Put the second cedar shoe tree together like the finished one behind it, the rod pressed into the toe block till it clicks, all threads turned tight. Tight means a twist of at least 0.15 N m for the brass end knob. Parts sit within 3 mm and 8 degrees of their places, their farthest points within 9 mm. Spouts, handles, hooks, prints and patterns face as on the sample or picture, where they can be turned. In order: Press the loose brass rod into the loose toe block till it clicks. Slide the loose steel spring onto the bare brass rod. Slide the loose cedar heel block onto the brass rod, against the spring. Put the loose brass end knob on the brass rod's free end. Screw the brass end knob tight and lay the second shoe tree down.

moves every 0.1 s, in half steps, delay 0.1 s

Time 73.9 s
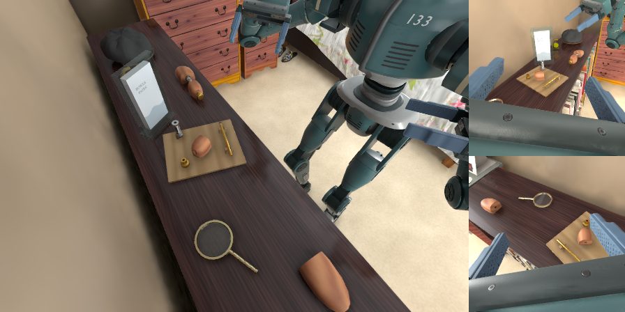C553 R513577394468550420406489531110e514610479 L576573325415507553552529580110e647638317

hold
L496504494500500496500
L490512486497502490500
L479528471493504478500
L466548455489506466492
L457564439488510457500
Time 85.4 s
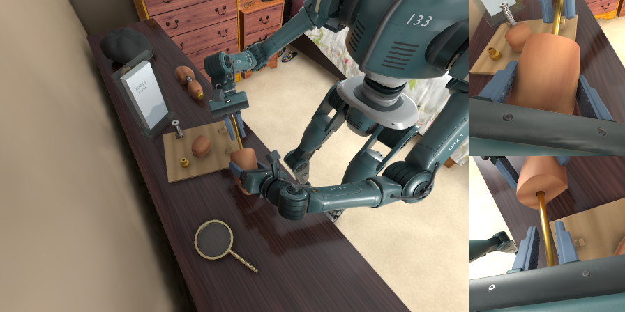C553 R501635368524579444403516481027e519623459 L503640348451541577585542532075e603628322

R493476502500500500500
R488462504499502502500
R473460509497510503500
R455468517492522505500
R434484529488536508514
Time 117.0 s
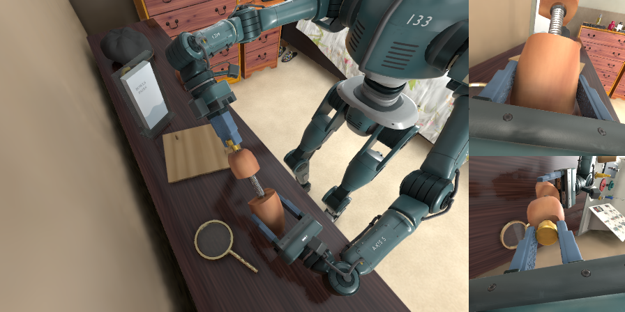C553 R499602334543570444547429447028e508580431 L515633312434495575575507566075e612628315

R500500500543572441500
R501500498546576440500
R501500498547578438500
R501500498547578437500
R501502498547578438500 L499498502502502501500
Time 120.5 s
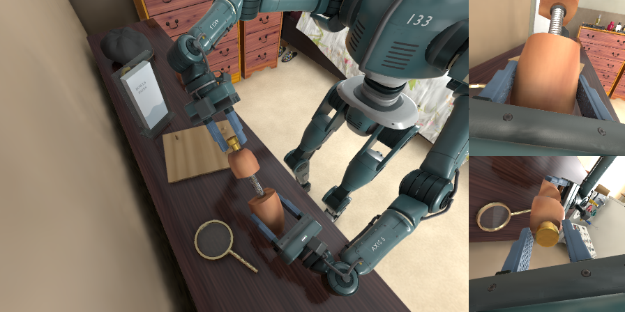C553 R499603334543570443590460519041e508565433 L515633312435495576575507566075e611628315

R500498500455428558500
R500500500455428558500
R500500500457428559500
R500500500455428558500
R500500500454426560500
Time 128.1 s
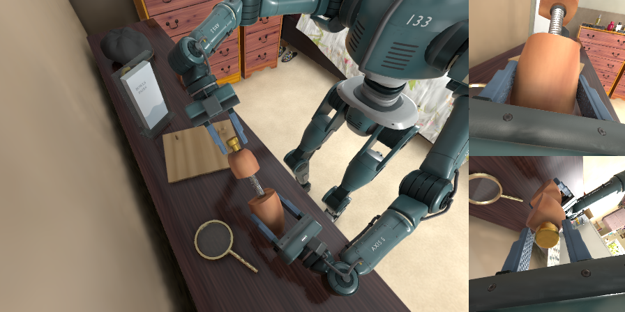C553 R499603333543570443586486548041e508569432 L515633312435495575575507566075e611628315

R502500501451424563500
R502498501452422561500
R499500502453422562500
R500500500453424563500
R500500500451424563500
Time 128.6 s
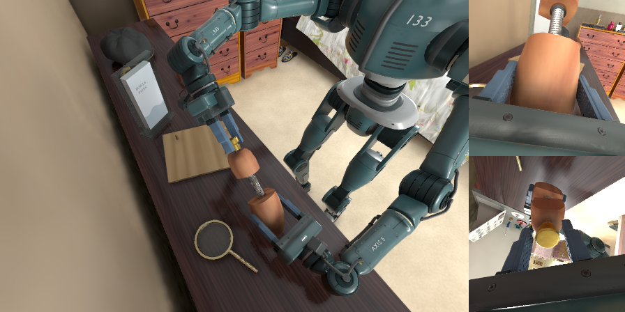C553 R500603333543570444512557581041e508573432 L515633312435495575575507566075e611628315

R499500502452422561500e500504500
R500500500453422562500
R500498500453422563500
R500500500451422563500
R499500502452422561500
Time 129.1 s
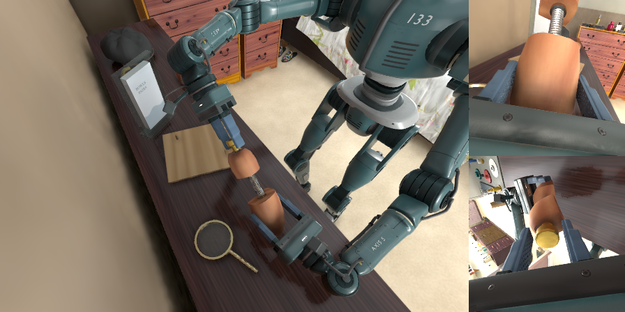C553 R499603333543571444435567535041e508575432 L515633312435495575575507566075e611628315

R499500502452424561500
R500500500452424561500
R500500500453422563500
R500498500453424563500
R500498500452422561500
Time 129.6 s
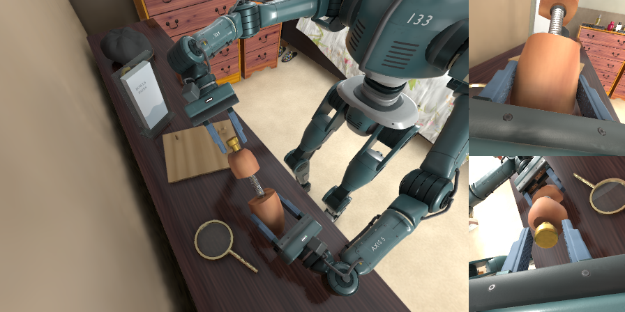C553 R499603333543570443416508446041e508578431 L515633312435495575575507566075e611628315

R499500502452422561500
R500500500453424562500
R500500500453424563500
R502500501453424562500
R502500501453422562500
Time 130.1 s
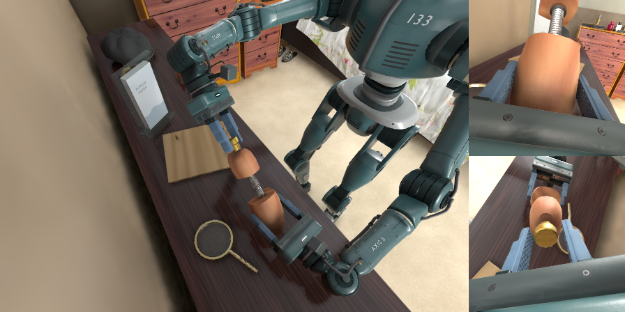C553 R499603334543570443477448418041e508580431 L515633312435495575575507566075e611628315

R500500500452422561500
R500500500452424561500
R499500502455428558479
R499498502467446543500
R502500501481466527500
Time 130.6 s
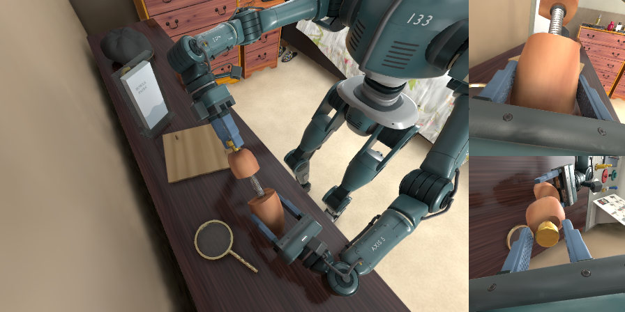C553 R499603334543570443560430460036e509582430 L515633312435495575575507566075e611628315

R500500500491484514500
R500500500
hold
hold
R500500500500500500490
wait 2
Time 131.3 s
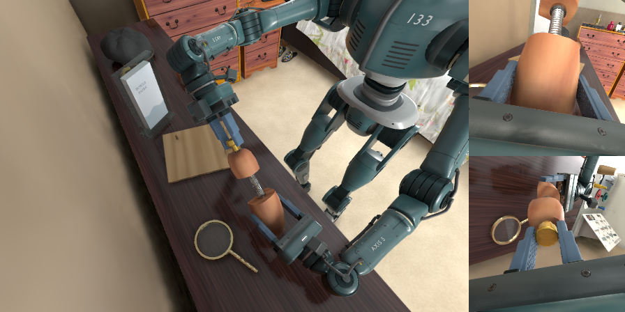C553 R499603334544570443570434472027e509582430 L515633312435495575575507566075e611628315

R500500500516526480500
R500500500532552461500
R500500500540564449500
R500500500544570444500
R500500500545572442500
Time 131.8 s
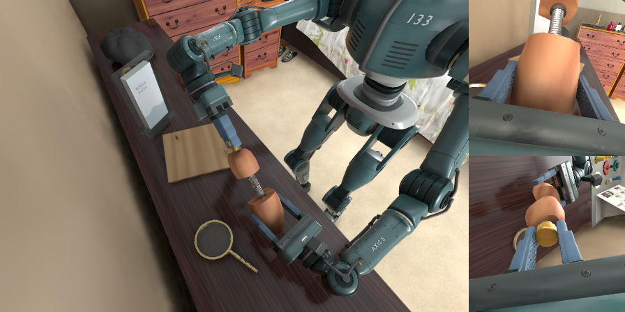C553 R499603334543570443513433427027e509581430 L515633312435494575575507566075e611628315

R502500501545572442500
R500500500545574442500
R501500498545574442500
R501500498545572442500
R501500498545572442500
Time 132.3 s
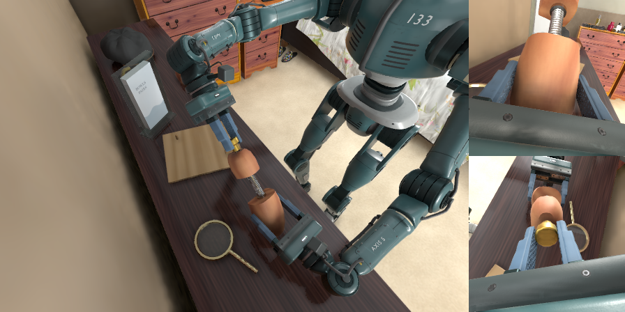C553 R499603334543570444439477424027e508579431 L515633312434494575575507566075e611628315

R502500501545574442500
R502500501545574442500
R500500500545574442500
R499500497545574442500e499484504
R501500498545574442500
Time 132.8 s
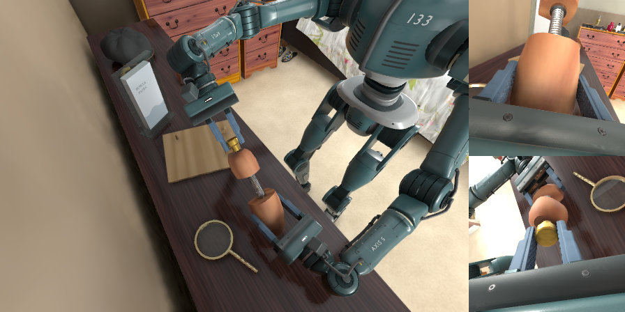C553 R499603334544570444411544485027e508577431 L515633311434494575575507566075e611628315

R500500500545574442500
R500502500545574442500
R500502500544572444500
R501500498546572445500
R501500498547572443500
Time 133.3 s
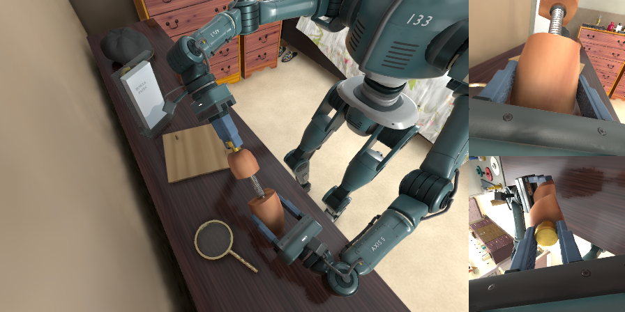C553 R499603334544570443471571565027e508574432 L515633312434494575575507566075e611628315

R500502500547574443500
R500502500547574443500
R502500501545572442500
R502500501545572442500
R501502498546574440500
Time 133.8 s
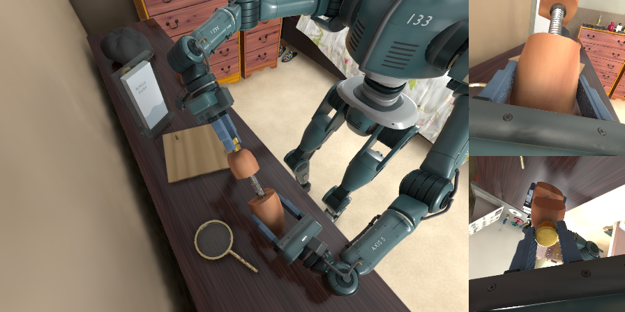C553 R499603334543570443555530578027e508571433 L515633312434495575575507566075e611628315

R501502498546574440500
R503500499546572440500
R502500501546572440500
R503500499546574440500
R503500499544572444500
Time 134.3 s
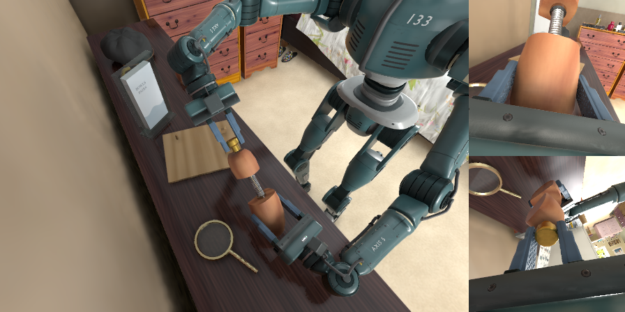C553 R499603334543570443590468529027e508568433 L515633311435495575575507566075e611628315

R501500498537560452500
R500502500529546464500
R500502500517526478500
hold
hold
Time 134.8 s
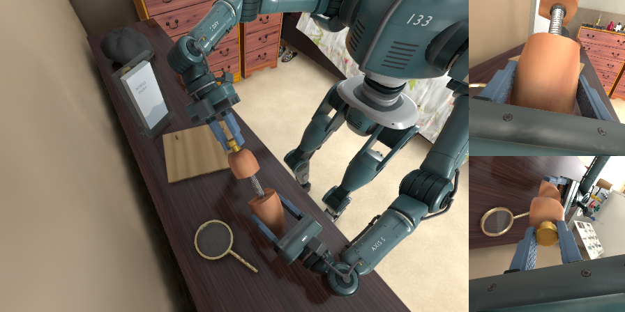C553 R499603334544570443580441488027e508566432 L515633312435495575575507566075e611628315

hold
R503500499495490509513
R503500499486476520500
R500500500471454536500
R497500501459434553500
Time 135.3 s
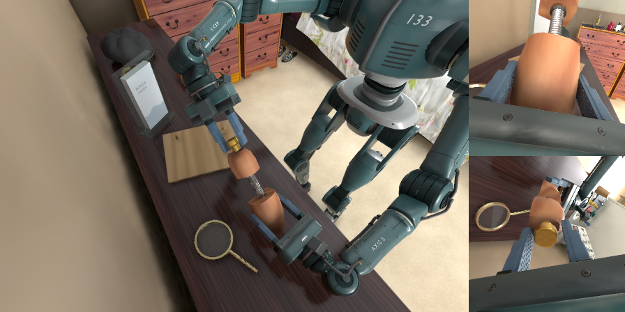C553 R500603333544570444588454511040e508567432 L515633312435495575575507566075e611628315

R499500502454426560500
R500500500452424561500
R500500500452424561500
R500500500451422563500
R500500500453424562500
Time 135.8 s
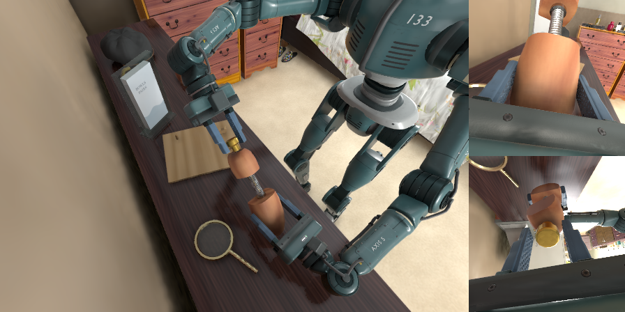C553 R499603334544570443562523575040e508571432 L515633312435495575575507566075e611628315

R500500500453424562500
R500498500451422563500
R502500501451422563500
R502500501453424562500
R500500500453424562500
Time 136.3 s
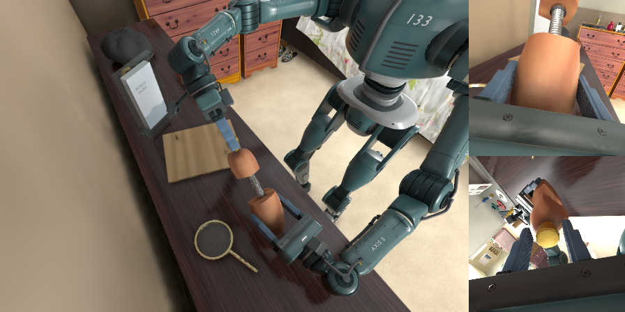C553 R499603334543570444475569568040e508574432 L515633312435495575575507566075e611628315

R500500500451422563500
R500500500451422563500
R500500500453424562500
R500500500453424562500
R500500500452422561500
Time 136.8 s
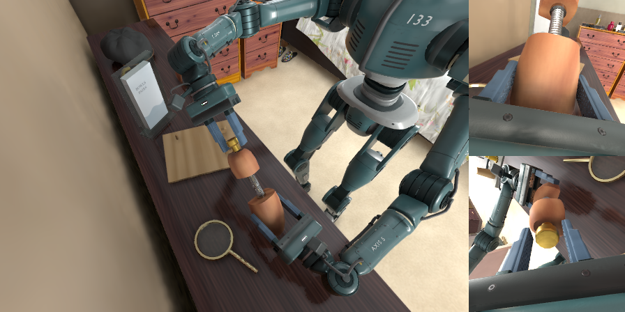C553 R499603333543570443412548493040e508577431 L515633312435495575575507566075e611628315

R500500500452422561500
R500500500453424562500
R500498500453424562500
R500500500453424562500
R500500500452424561500
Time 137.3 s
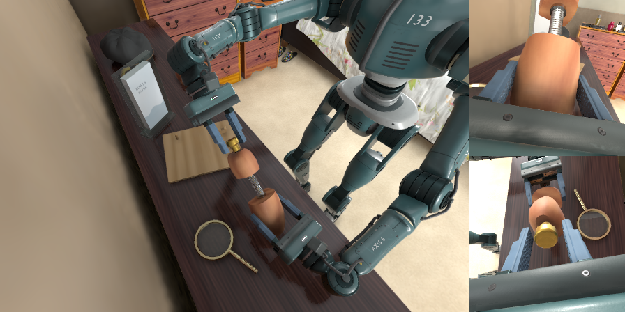C553 R499603333543570443437479426040e508580430 L515633312435495575575507566075e611628315

R502500501452422561500
R502500501453422562500
R500500500453424562500
R500498500451422563500
R499500502453424562500
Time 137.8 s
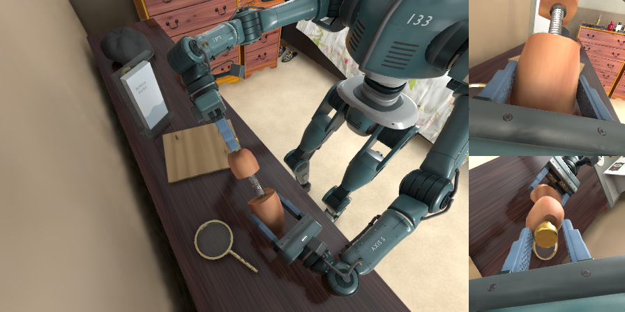C553 R499603333543570443532429437040e509582430 L515633312435495575575507566075e611628315

R500500500455426558479
R500500500467446543500
R500500500479468526500
R502500501491486514500
hold
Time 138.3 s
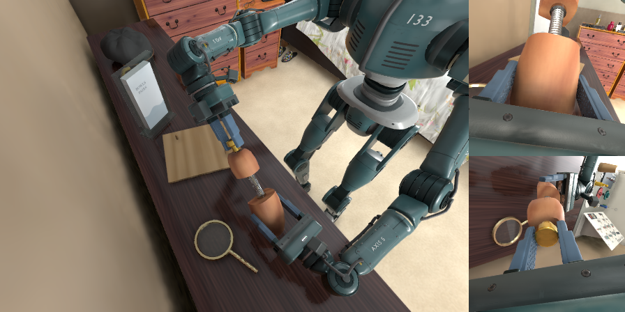C553 R500603333543570443569434471028e509583430 L515633312435495576575508566075e611628315

R500500500500500500500
hold
hold
hold
R500500500516524480500
R500500500532550461500
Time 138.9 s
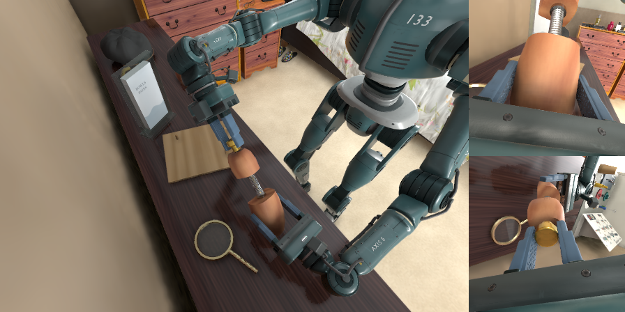C553 R499603333543570443563431463028e509583429 L515633312435495576575507566075e611628315

R500500500540564449500
R500500500542570445500e496490505
R500500500545574442500
R502500501545572442500
R500500500545572442500
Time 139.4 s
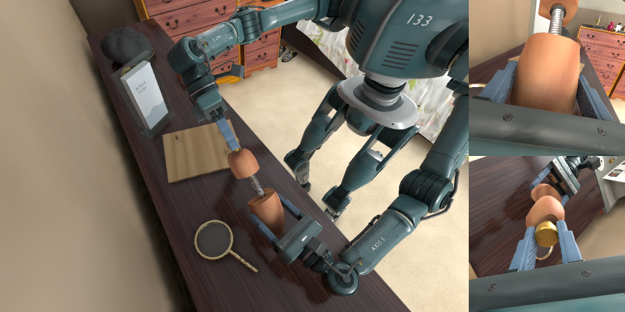C553 R499603333543570443495439421028e509581430 L515633312435494575575507566075e611628315

R500500500545572442500
R500500500545574442500
R502500501545574442500
R501500498545574442500
R501498498545574442500
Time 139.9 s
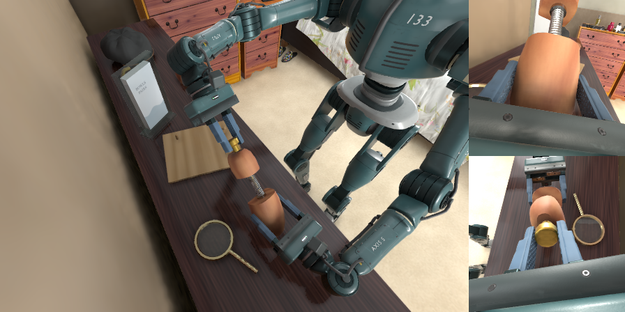C553 R500603334544570444418505443028e508579431 L515633312435494575575507566075e611628315

R501498498545574442500
R500500500545576442500
R500500500544574444500
R498500499545574442500
R498500499544574444500
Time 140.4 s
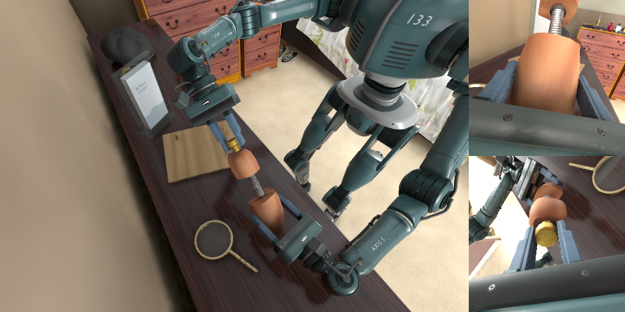C553 R500603333544570444419558509028e508577431 L515633312434494575575507566075e611628315

R500500500547574443500e498482506 Le501500498
R500502500547574443500
R500500500547574443500
R500500500547572443500
R500500500547572443500
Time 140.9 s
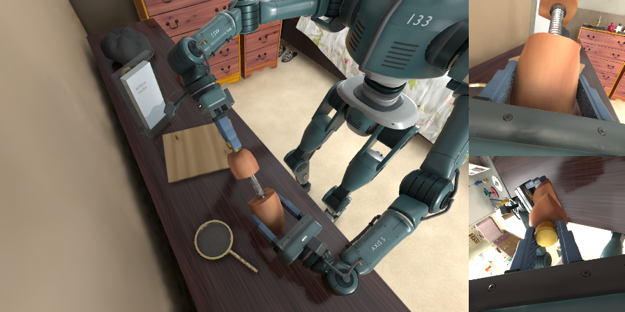C553 R500603333544570443489567574028e508573432 L515633312434494575575507566075e611628315

R500502500547572443500
R502502501547572443500 L502498501
R502500501545572442500
R502500501545572442500
R500500500545572442500
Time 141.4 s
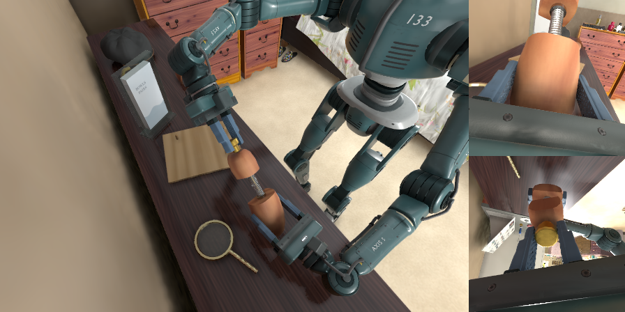C553 R500603333543570443568516571028e508570433 L515633312434495575575507566075e612628315

R500500500546572440500
R501500498546572440500
R503500499544570444500
R502500501537562452500
R500500500529548462500
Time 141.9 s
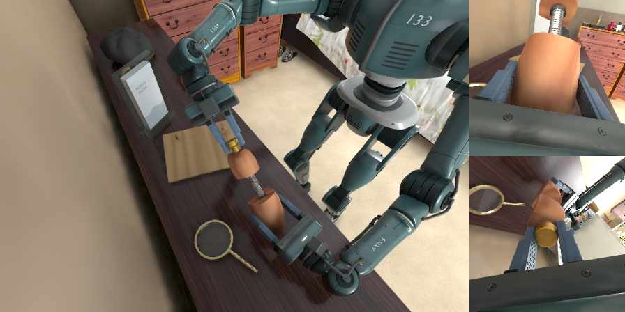C553 R500604333543570444587452507028e508566432 L515633311435495575575507566075e611628315

R500500500517526478500
R501500498505508493500
hold
hold
R502500501495490509513
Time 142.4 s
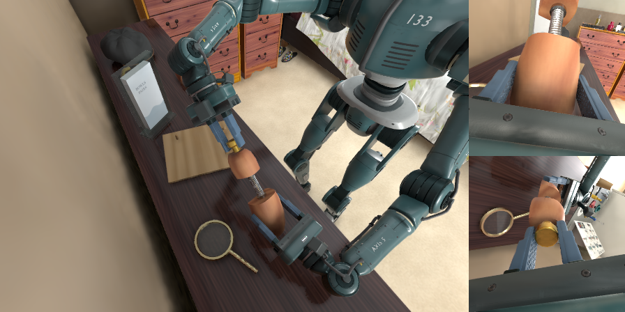C553 R500603333544570443580441488028e508566432 L515633312435495575575507566075e611628315

R502500501487478519500
R500500500471456536500
R497500501459434553500
R499500502454424560500
R500500500452422561500
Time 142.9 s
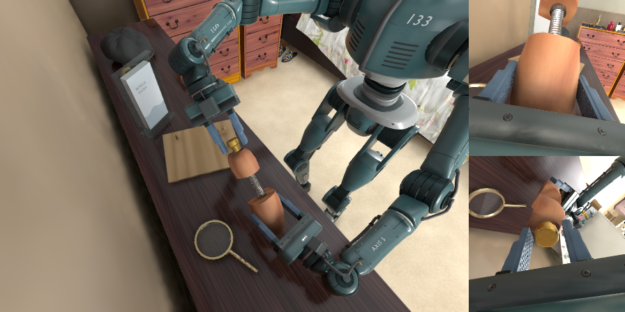C553 R500603333543570444588478541041e508569432 L515633312435495575575507566075e611628315

R500500500452424561500
R502498501451424563500
R502500501451422563500
R500500500453424562500
R500500500453424562500
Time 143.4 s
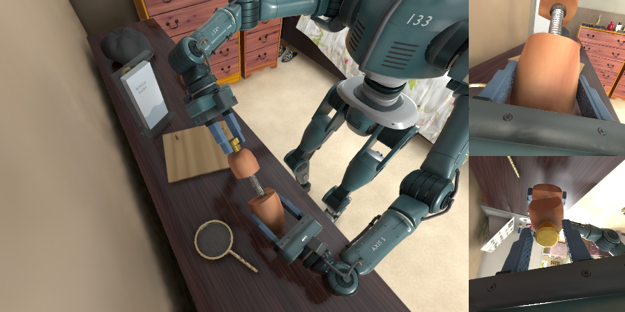C553 R500603333543570443530548582041e508573432 L515633312435495575575507566075e611628315

R500500500453424562500
R500498500453424562500
R500498500451422563500
R499500502452422561500
R499500502453424562500
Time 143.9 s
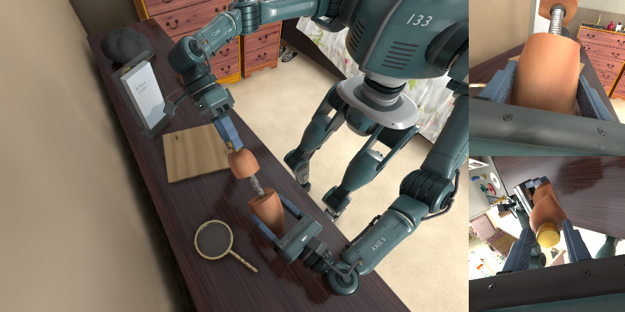C553 R500603333543570444442570542041e508576432 L515633312435495575575507566075e611628315

R502500501452424561500
R502500501452424561500
R499500502453424562500
R500500500453424562500
R500500500453422563500
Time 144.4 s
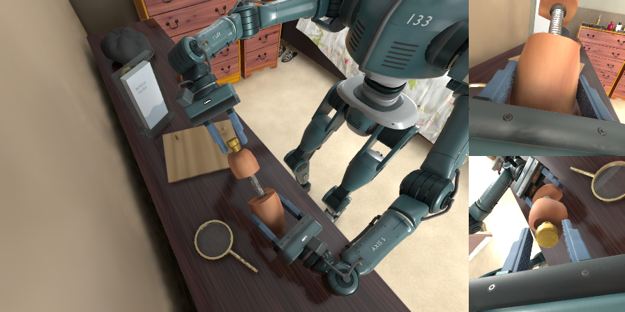C553 R500603334543570443411523461041e508579431 L515633312435495575575507566075e611628315

R500500500452422561500
R500498500452422561500
R502498501453424562500
R502500501453424562500
R500500500451422563500
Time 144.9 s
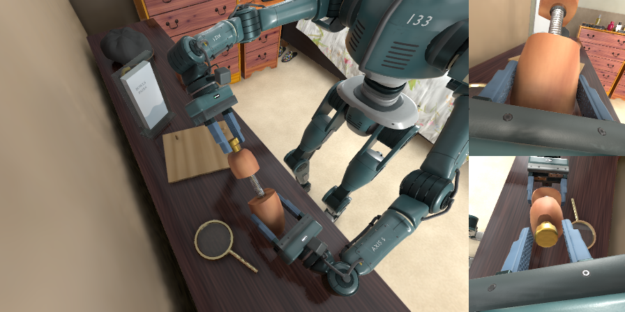C553 R500603334543570443459459418041e508581431 L515633312435495575575507566075e611628315

R500500500452422561500
R502500501453422563500
R502500501453424563500
R499500502455426558479
R499500502467444543500
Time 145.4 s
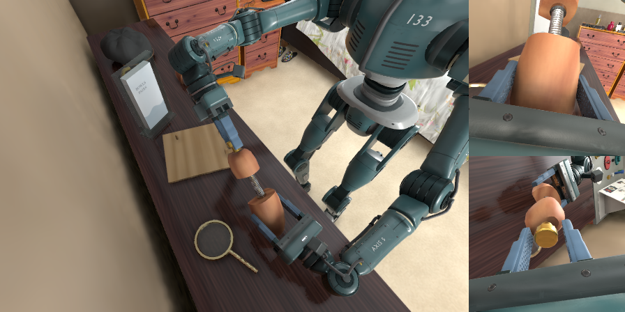C553 R500603334543570443555430455038e509583430 L515633312435495575575507566075e611628315

R500498500479468526500
R500498500491486514500
R500500500
R500500500500500500500
hold
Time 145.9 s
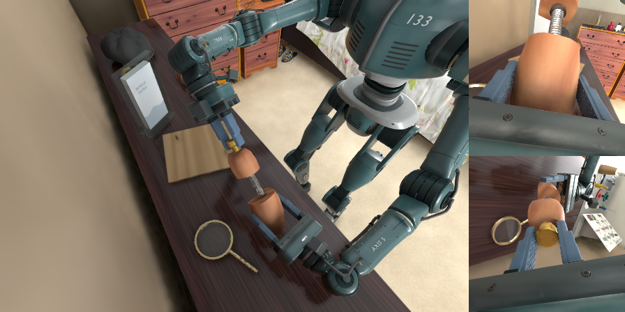C553 R500603334543570443569434471028e509583430 L515633312435494575575507566075e611628315

hold
hold
R500500500516524480500
R500500500532550461500
R500500500539564448500
R500500500543570443500
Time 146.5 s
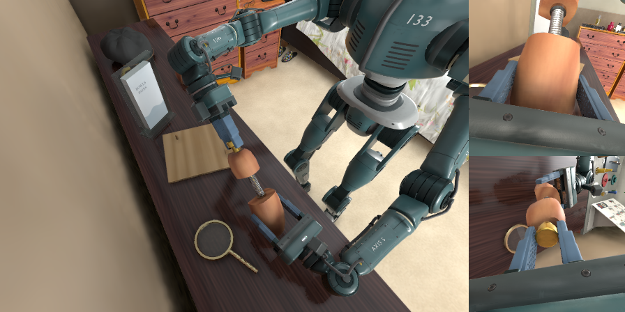C553 R500603334544570443538429441028e509583430 L515633312435494575575507566075e611628315

R500500500545572442500e497486503
R500500500545574442500
R500500500545574442500
R500500500545572442500
R500500500545574442500
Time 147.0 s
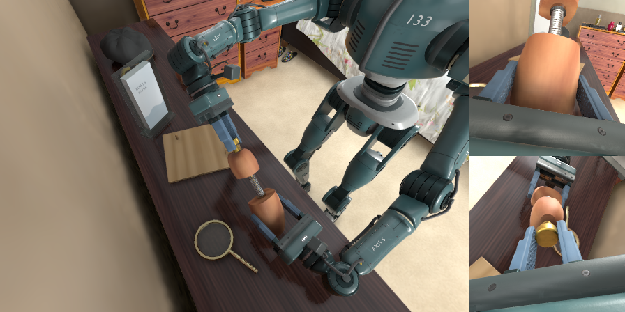C553 R500603334544570443453464419028e508580431 L515633312435495575575507566075e611628315

R502500501545574442500
R500498500545574442500
R501500498545574442500
R501500498545574442500
R500500500545574442500
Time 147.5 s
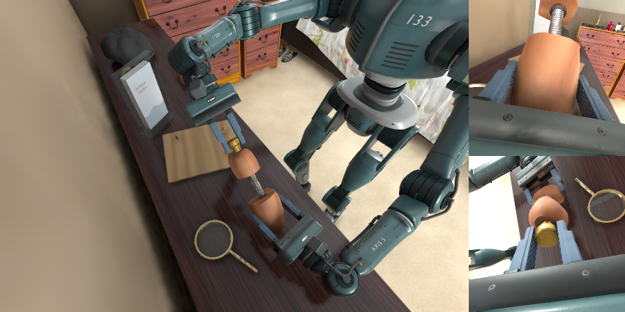C553 R500603334544570444410532470028e508578431 L515633312435494576575508565075e611628315

R500500500544574444500
R500500500544574444500
R500500500545574442500
R500502500545572442500
R500502500547572443500
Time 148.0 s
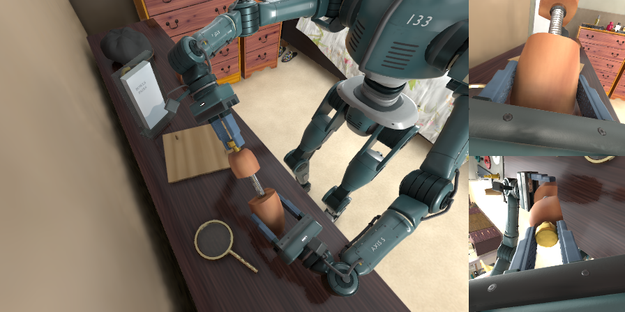C553 R500603334544569443456572553028e508576432 L515633312435494576575508565075e611628315

R500500500547572443500
R500500500547574443500
R502500501547574443500
R502500501547572443500
R503500499546572440500
